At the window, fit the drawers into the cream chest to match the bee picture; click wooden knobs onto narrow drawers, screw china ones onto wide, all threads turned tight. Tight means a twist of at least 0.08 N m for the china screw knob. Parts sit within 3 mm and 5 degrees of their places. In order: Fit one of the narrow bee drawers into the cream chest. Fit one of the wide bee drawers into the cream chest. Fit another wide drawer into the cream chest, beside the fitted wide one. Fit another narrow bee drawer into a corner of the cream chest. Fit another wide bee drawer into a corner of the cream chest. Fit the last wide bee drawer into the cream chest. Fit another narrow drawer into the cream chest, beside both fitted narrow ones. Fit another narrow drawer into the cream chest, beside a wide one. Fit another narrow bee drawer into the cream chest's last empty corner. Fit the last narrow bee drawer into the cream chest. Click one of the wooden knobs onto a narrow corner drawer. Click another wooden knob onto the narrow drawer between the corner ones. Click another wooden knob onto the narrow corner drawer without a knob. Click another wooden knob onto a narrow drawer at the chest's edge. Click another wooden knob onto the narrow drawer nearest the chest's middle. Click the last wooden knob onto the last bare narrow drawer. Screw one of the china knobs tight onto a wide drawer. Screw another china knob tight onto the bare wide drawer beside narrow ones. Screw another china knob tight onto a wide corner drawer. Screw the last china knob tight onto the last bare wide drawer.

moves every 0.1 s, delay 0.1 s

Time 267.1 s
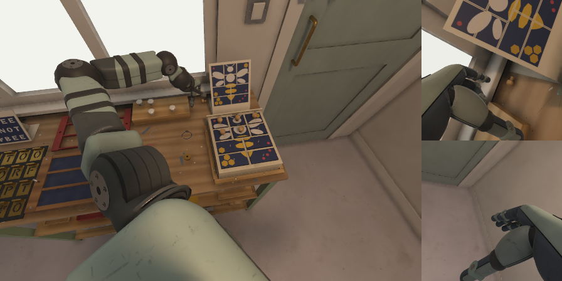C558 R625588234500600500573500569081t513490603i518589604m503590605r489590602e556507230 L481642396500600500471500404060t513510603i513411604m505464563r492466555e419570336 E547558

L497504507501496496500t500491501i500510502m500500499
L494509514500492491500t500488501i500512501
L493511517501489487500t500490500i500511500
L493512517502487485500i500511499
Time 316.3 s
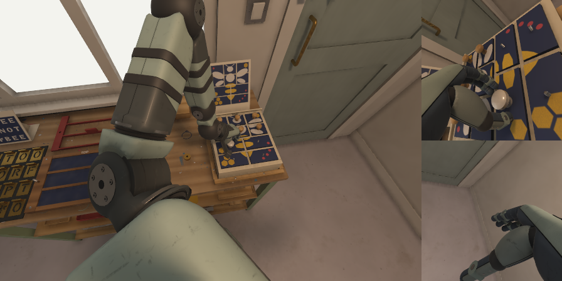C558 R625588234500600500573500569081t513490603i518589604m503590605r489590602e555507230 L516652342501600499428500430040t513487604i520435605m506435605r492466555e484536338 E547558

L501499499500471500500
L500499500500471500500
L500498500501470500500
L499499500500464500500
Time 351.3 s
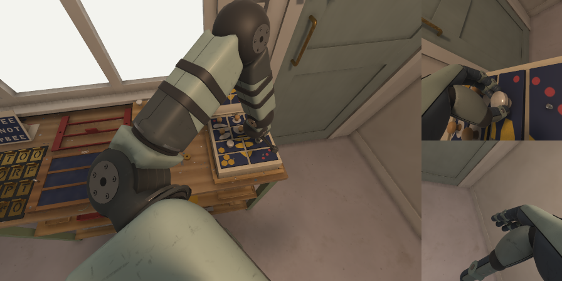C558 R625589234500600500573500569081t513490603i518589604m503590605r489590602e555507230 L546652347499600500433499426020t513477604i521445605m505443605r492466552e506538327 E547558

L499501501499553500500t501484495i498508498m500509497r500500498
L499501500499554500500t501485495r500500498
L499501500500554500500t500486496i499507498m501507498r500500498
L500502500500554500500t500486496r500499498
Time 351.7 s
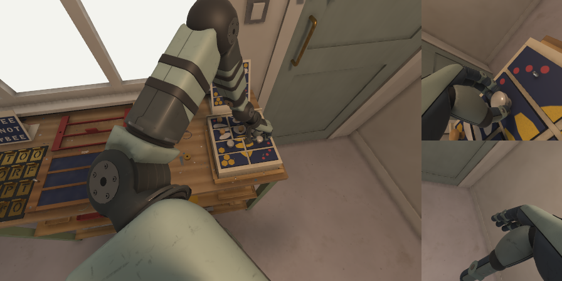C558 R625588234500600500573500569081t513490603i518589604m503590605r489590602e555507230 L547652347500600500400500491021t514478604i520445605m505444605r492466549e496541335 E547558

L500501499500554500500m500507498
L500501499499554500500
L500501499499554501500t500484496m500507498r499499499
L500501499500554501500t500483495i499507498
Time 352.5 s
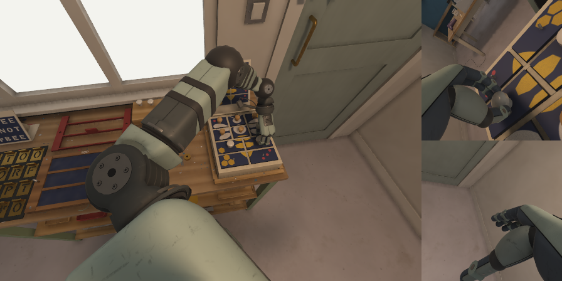C558 R625588234500600500573500569081t513490603i518589604m503590605r489590602e555507230 L546652347502600500486500599021t515479604i520445605m505445605r491464547e503566337 E547558

L500500498501553500500
L500500498500553500500
L500500498500553501500
L500500497500553501500
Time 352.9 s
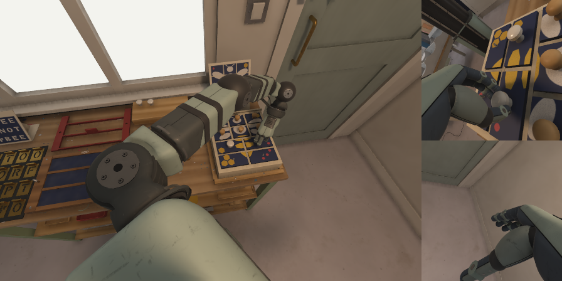C558 R625588233500600500573500569081t513490603i518589604m503590605r489590602e555507230 L546652347502600499565499576021t516478604i520444605m505444605r491464547e512581330 E547558

L499500497501553500500
L499500497501551500500
L499500497501535501500
L500500497500515501500
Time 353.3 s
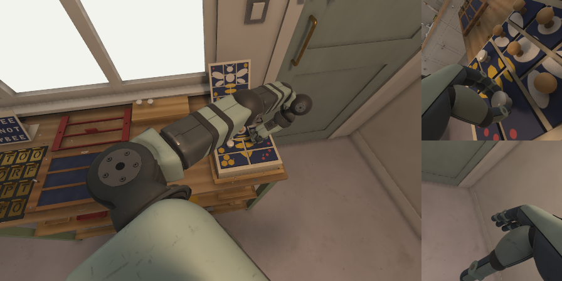C558 R625589233500600500573500569081t513490603i518589604m503590605r489590602e555507230 L546652347502600499598499521021t516478604i520444605m505444605r491464547e517583324 E547558

hold
L499500498
L498499499
hold
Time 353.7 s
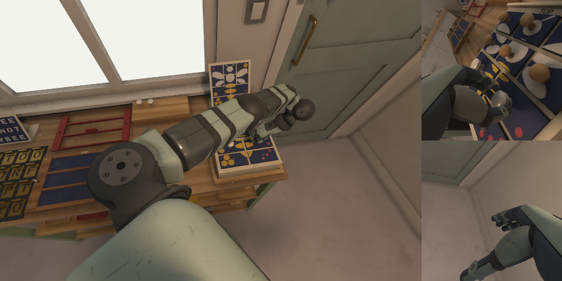C558 R625588233500600500573500569081t513490603i518589604m503590605r489590602e555507230 L546652347501600498600499508021t516478604i520444605m505444605r491464547e518584323 E547558

hold
hold
L499500498t499485496m500507498
L500500497t499493498i499503499m500503499
Lt500501500i500499500m500500499e502498498
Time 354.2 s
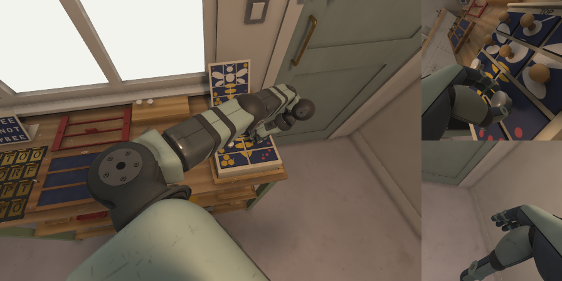C558 R625588233500600500573500569081t513490603i518589604m503590605r489590602e555507230 L546652347500600499600500508021t516478604i520444605m505444605r491464547e518584323 E547558

L499500497500496500500m500499500
L499500498500477500500e499485505
L499499499501457500500t500501500i500499500m500499500
L498499500501446500500t500502500i500499500m500498500
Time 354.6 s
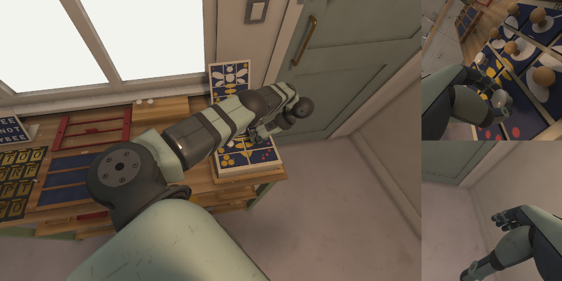C558 R625589233500600500573500569081t513490603i518589604m503590605r489590602e554507230 L546652347500600499596500529025t516480604i521442605m505443605r491464547e518581324 E547558

L498499500500443500500t499506500i500495500m500494500r500501501
L497499500500443500500t498508500i499493500m500493500r500501504
L498498500500444500500t497506500r500500505
L498499499500444500500t498502500m500497500r501500505
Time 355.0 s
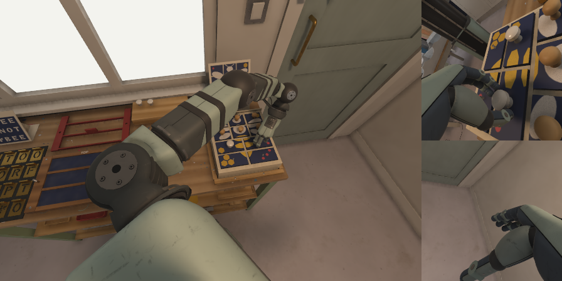C558 R625588233500600500573500569081t513490603i518589604m503590605r489590602e555507230 L546652347501600499545500589037t515486604i520436605m505437605r491465549e510574332 E547558

L498499499500444500500r501501504
L499498499500444500500r500501503
L499498499500443500500t499500500r500501503
L499499499500443500500
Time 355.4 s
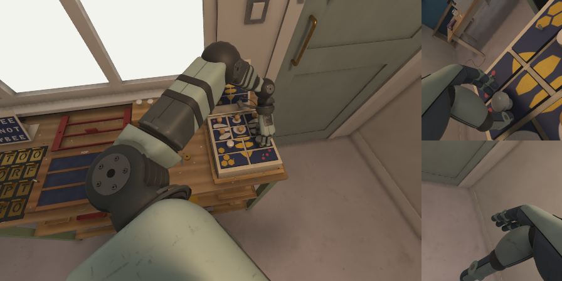C558 R625588233500600500573500569081t513490603i518589604m503590605r489590602e555507230 L546652347500600499467501594040t513487604i520434605m505435605r492466554e501562338 E547558

L499499499500444500500
L499499499500444500500
L499499499500444500500
L499499499501444500500
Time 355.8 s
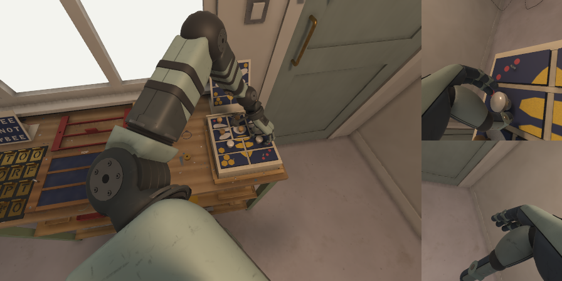C558 R625588233500600500573500569081t513490603i518589604m503590605r489590602e555507230 L546652347500600499408501540040t513487604i520434605m505435605r492466556e492548340 E547558

L500499500501444500500
L500498500501445500500
L501498499501448500500
L501499499501450500500
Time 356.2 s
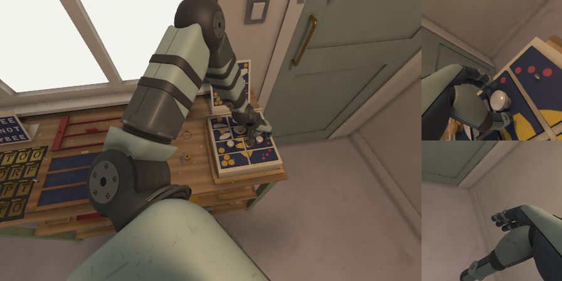C558 R625588233500600500573500569081t513490603i518589604m503590605r489590602e555507230 L546651347500600498407500463040t513487604i520434605m505435605r492466556e491541338 E547558

L501499499501452500500
L501498499501452500500
L501498499500451500500
L501499499500448501500
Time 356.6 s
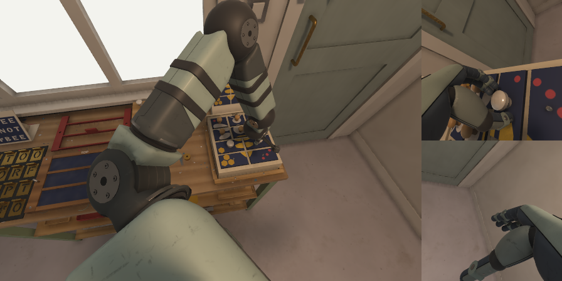C558 R625588234500600500573500569081t513490603i518589604m503590605r489590602e555507230 L546651347501600499452499412040t513487604i520434605m505435605r492466556e504540329 E547558

L501500499500445501500
L501500498501450501500
L500500498501469500500
hold
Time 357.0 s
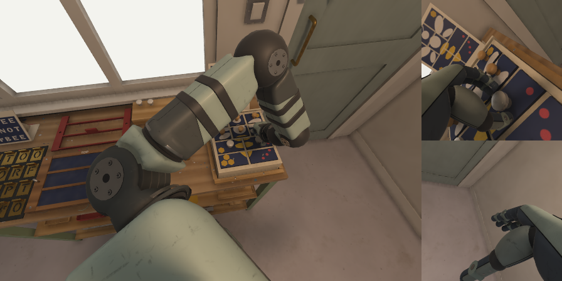C558 R625589234500600500573500569081t513490603i518589604m503590605r489590602e554507230 L546651347501600499520499402040t513487604i520434605m505435605r492466556e516547320 E547558

hold
hold
Lt500497500i500502500m500502500
L499500501t500494500i500506500m500505500
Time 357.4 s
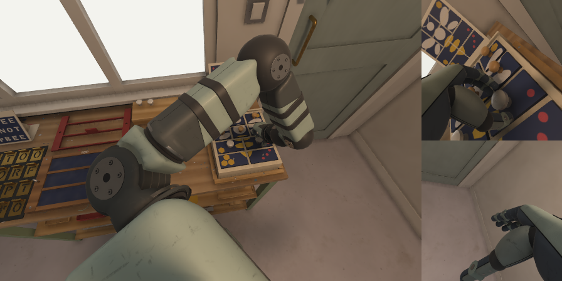C558 R625588233500600500573500569081t513490603i518589604m503590605r489590602e555507230 L546651346501600499524499403040t513487604i520434605m505435605r492466556e518548319 E547558

L498501502t500491500i500509500m500508500
Lt500496500i500505500m500504500
Lt500497500i500505500m500504500
Lt500497500m500504500
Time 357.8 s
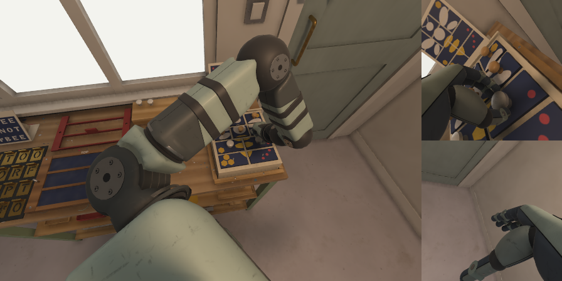C558 R625589234500600500573500569081t513490603i518589604m503590605r489590602e555507230 L546652347501600499524499403026t513480604i520442605m505441605r492466556e517548320 E547558

L499500500500507500500i500503500
L499500500500526500500t501491498i500504499m500503499r500500499
L499501500499543500500t502478493i499510497m500509496r500500497
L498501500499551500500t503470488i498514495m500513494
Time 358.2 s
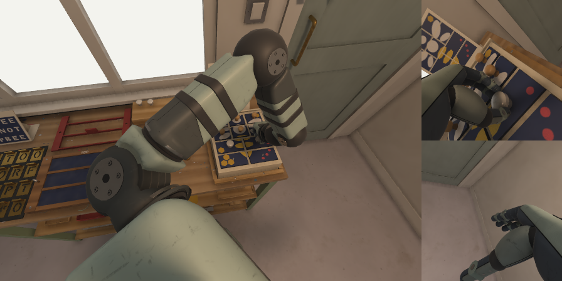C558 R625589234500600500573500569081t513490603i518589604m503590605r489590602e554507230 L546652347501600499500499400023t513479604i520444605m505443605r492466555e516547321 E547558

L497501500500552500500t502474490i498512496m500511495
L497501500500552499500t502475491i498513496m499512496r500500498
L497501500500551499500t502477492i499512497m499511497r500500498
L498501500500551500500t501479493i499511497m500510497r500500498
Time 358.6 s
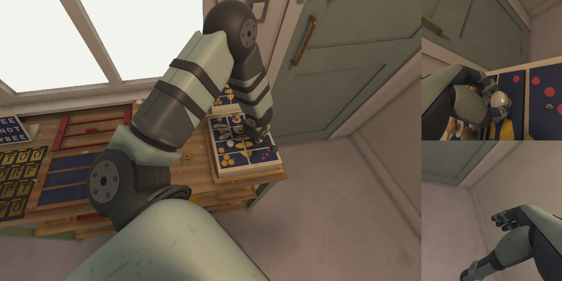C558 R625589234500600500573500569081t513490603i518589604m503590605r489590602e555507230 L546652347500600499433500426021t513477604i519444605m505443605r492466552e503540330 E547558

L498502500500552500500t501481494i499510497m500509497r500500498
L499501500499554500500t501484495i499509497m500508497r500500498
L499501500499554500500t500486496i499507498m500507498r500500498
L499502500500554499500t500487497m500506498r500499498
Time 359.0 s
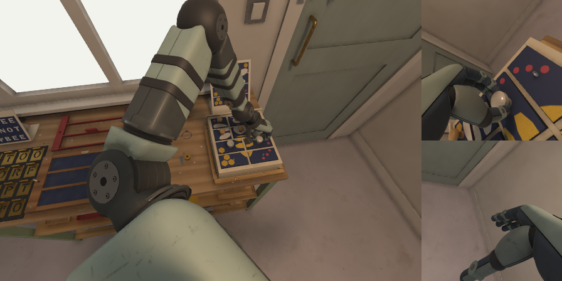C558 R625588234500600500573500569081t513490603i518589604m503590605r489590602e555507230 L546652347500600500400500491021t514478604i520444605m505443605r492466550e492541337 E547558

L499501500500554499500t500488497
L499501499500554500500t500487496r500499499
L499501499500554501500t500485496r500499499
L499501499500554500500t501484495i499508498m500507497
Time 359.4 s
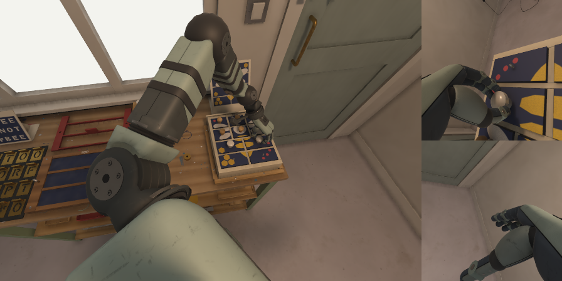C558 R625588234500600500573500569081t513490603i518589604m503590605r489590602e555507230 L546652347502600500421501562022t514479604i520444605m505444605r492465548e494549339 E547558

L499501498499553500500t501481495i499509498m500508497r500499499
L500501498500553501500t501481494m500509497
L499501498500554501500
L499501498500554500500m499508497
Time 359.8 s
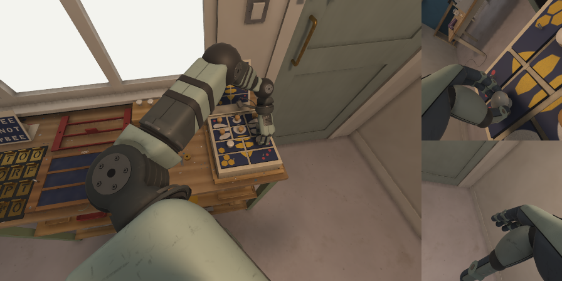C558 R625588233500600500573500569081t513490603i518589604m503590605r489590602e555507230 L546652347502600499495501600021t514478604i520444605m506444605r492464547e503566338 E547558

L499501498500553500500t500483495
L499500497501553500500
L499500497501553500500t500485496i498508498m500507498
L500501497501554501500m500506498
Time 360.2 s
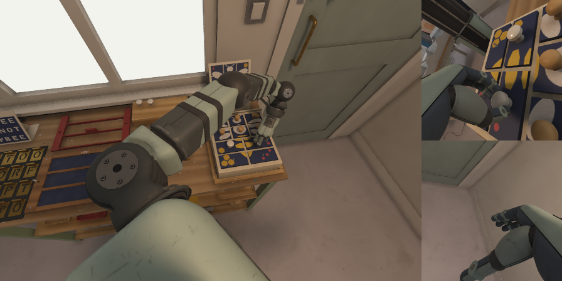C558 R625588233500600500573500569081t513490603i518589604m503590605r489590602e555507230 L546652347503600499558500582021t514478604i520444605m505444605r492464547e509576333 E547558

L500500498501553501500t500486496i499507498
L499500498501553500500
L499500497500547500500
L499500497500528501500
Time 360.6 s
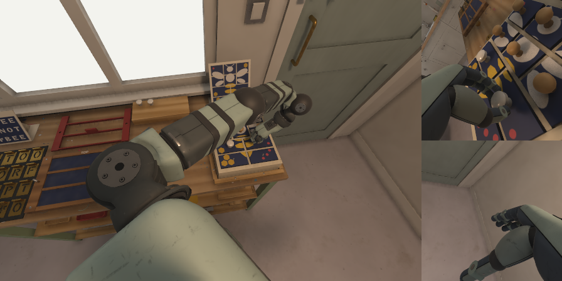C558 R625588233500600500573500569081t513490603i518589604m503590605r489590602e555507230 L546652348502600498598499521022t514478604i520444605m505444605r492464547e516581325 E547558

Lt500485496i499508498
L499500498501502500500t499484496m500507498
hold
hold
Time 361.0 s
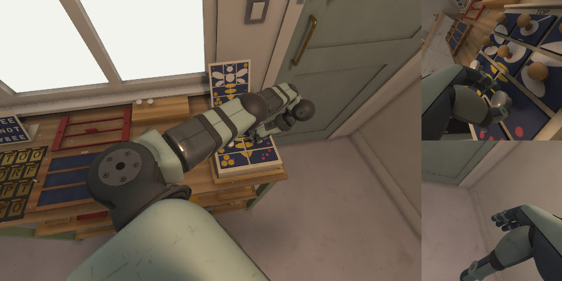C558 R625588233500600500573500569081t513490603i518589604m503590605r489590602e555507230 L546652347501600498600499504022t515478604i521444605m505444605r492464547e518583322 E547558

Lt500489497i499506498m500505498
L499500498500499500500t500498500i500501500m500501500
Lt500501500i500499500m500499500
L499500498500496500500e501497499
L499500499501478500500t500501500i500499500m500499500e500486502
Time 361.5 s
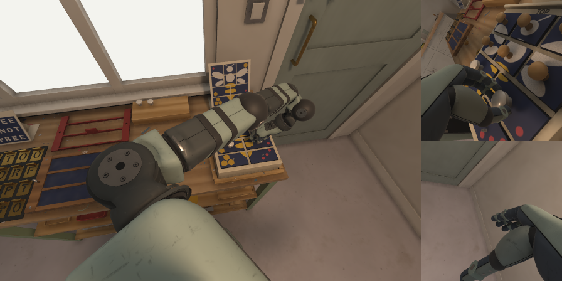C558 R625588233500600500573500569081t513490603i518589604m503590605r489590602e555507230 L546652347501600498600499505024t515479605i521443606m505443605r492464547e518583323 E547558

L499500499501458500500m500499500
L498499500500447501500t500504500i500497500m500496500
L497499500500445501500t499507500i499492500m500493500r500501503
L497499500500445501500t498506500r500501504
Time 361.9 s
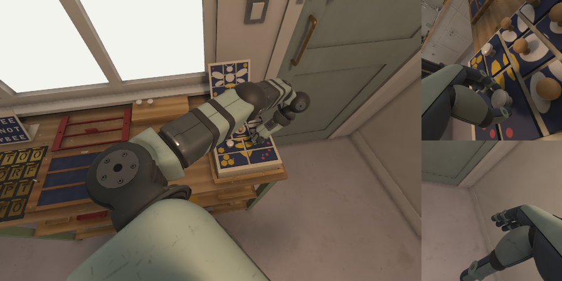C558 R625589233500600500573500569081t513490603i518589604m503590605r489590602e554507230 L546652347501600498580501560029t515482605i521440606m505440605r492464547e513576329 E547558

L498498500500446500500i499496500r500501505
L498498499500446500500r500501505
L498498499500446501500r500501504
L499499499500446501500r500501503
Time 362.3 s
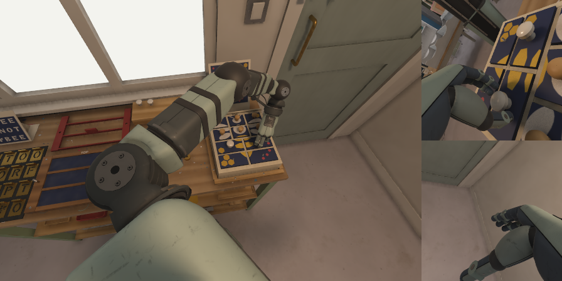C558 R625588233500600500573500569081t513490603i518589604m503590605r489590602e555507230 L546652347501600499524501597039t513487605i520434606m505435605r492465552e506570335 E547558

L499499500500446500500
L499499500500445500500
L498499499500445500500
L499499499500446500500
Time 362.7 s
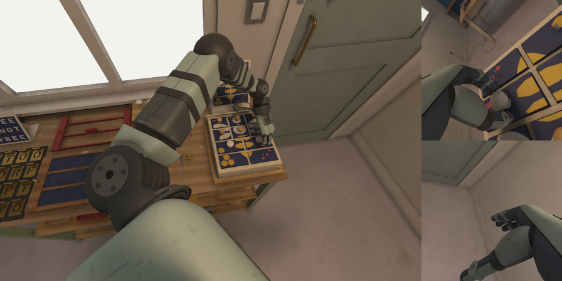C558 R625588233500600500573500569081t513490603i518589604m503590605r489590602e555507230 L546652347500600499448502585040t513487605i520434606m505435605r492466555e496556340 E547558

L499499499500446500500
L499499500500446501500
L499498500501446501500
L500498499501445500500
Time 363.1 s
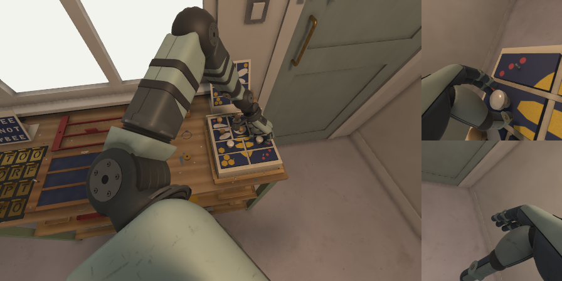C558 R625588233500600500573500569081t513490603i518589604m503590605r489590602e555507230 L546652347500600498403501524040t513487605i520434606m505435605r492466555e487546341 E547558

L500498499501446500500
L501498499501449500500
L501498500501451501500
L501499499500452501500
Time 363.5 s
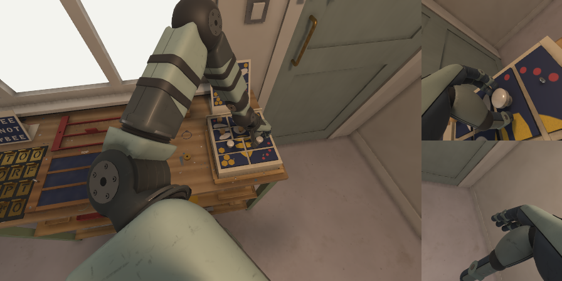C558 R625588234500600500573500569081t513490603i518589604m503590605r489590602e555507230 L546651347501600498413500450040t513487605i520434606m505435605r492466555e491541337 E547558

L501499499500452500500
L501499499501451500500
L501499500501448501500
L500499499500455501500
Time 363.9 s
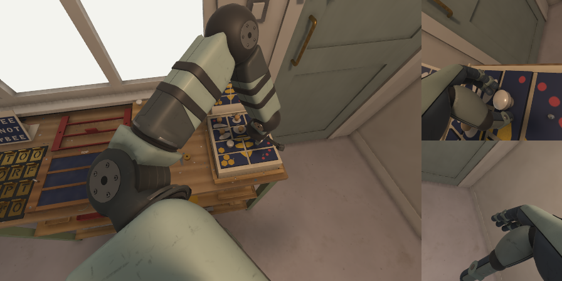C558 R625588234500600500573500569081t513490603i518589604m503590605r489590602e555507230 L545651347501600498464499407040t513487605i520434606m505435605r492466555e506542328 E547558

L500500499500475501500
L499500499
L498500499500499500500
hold
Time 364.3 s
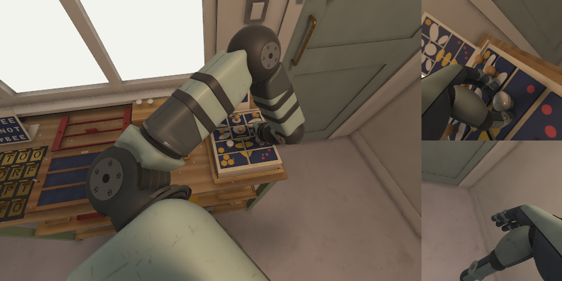C558 R625589234500600500573500569081t513490603i518589604m503590605r489590602e554507230 L545651347501600498504498400040t513487605i520434606m505435605r492466555e513546323 E547558

hold
L500500500t500496500i500504500m500503500
L502501500t500493500i500507500m500507500
L502502499t500490500i500510500m500510500
